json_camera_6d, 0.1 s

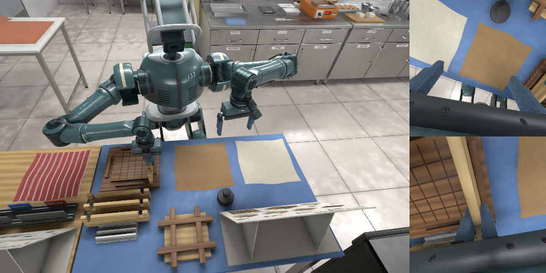R -230 110 948, -4 69 72, 99 -6 12, 12. L 111 -29 835, -4 69 72, -95 19 -23, 110. Base. Camera 862, 4 -69 -72
{"right": {"position": [-0.230, 0.110, 0.948], "rotation": [-0.127, -0.722, 0.681, 0.991, -0.064, 0.116], "gripper": 0.012}, "left": {"position": [0.111, -0.029, 0.835], "rotation": [0.297, 0.700, -0.649, -0.954, 0.188, -0.234], "gripper": 0.110}, "base": [0.000, 0.000, 0.000]}

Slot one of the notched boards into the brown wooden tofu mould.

{"right": {"position": [-0.231, 0.115, 0.955], "rotation": [-0.127, -0.728, 0.674, 0.991, -0.065, 0.116], "gripper": 0.000}, "left": {"position": [0.111, -0.029, 0.835], "rotation": [0.297, 0.700, -0.649, -0.954, 0.188, -0.234], "gripper": 0.110}, "base": [0.000, 0.000, 0.000]}
